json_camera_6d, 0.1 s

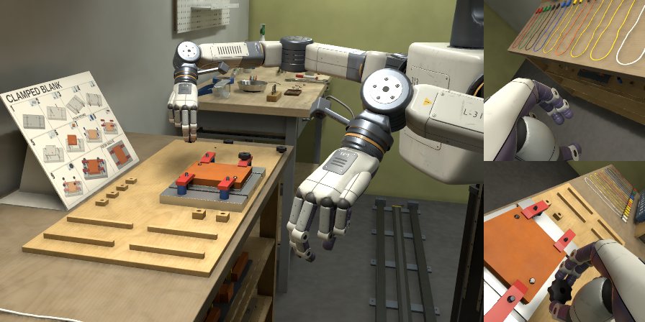R -136 -68 1482, -1 97 25, 1 25 -97, 25, tips 15 28 124, 24 68 125, 6 68 125, -10 43 56, -22 42 51. L 103 116 769, -6 96 27, 73 -14 67, 32, tips 15 -23 124, 23 -70 126, 6 -70 125, -10 -40 66, -22 -39 59. Base. Camera 494, 3 -96 -29
{"right": {"position": [-0.136, -0.068, 1.482], "rotation": [1.000, 0.004, 0.014, 0.013, 0.249, -0.968], "gripper": 0.025, "thumb": [0.015, 0.028, 0.124], "index": [0.024, 0.068, 0.125], "middle": [0.006, 0.068, 0.125], "ring": [-0.010, 0.043, 0.056], "little": [-0.022, 0.042, 0.051]}, "left": {"position": [0.103, 0.116, 0.769], "rotation": [-0.684, -0.241, 0.689, 0.727, -0.143, 0.671], "gripper": 0.032, "thumb": [0.015, -0.023, 0.124], "index": [0.023, -0.070, 0.126], "middle": [0.006, -0.070, 0.125], "ring": [-0.010, -0.040, 0.066], "little": [-0.022, -0.039, 0.059]}, "base": [0.000, 0.000, 0.000]}

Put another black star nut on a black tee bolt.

{"right": {"position": [-0.134, -0.056, 1.420], "rotation": [0.905, -0.117, 0.410, 0.426, 0.233, -0.874], "gripper": 0.010, "thumb": [0.018, 0.056, 0.114], "index": [0.022, 0.054, 0.121], "middle": [0.006, 0.055, 0.120], "ring": [-0.010, 0.042, 0.056], "little": [-0.022, 0.042, 0.051]}, "left": {"position": [0.103, 0.115, 0.769], "rotation": [-0.684, -0.243, 0.688, 0.727, -0.143, 0.672], "gripper": 0.032, "thumb": [0.015, -0.023, 0.124], "index": [0.023, -0.070, 0.126], "middle": [0.006, -0.070, 0.125], "ring": [-0.010, -0.040, 0.066], "little": [-0.021, -0.040, 0.059]}, "base": [0.000, 0.000, 0.000]}
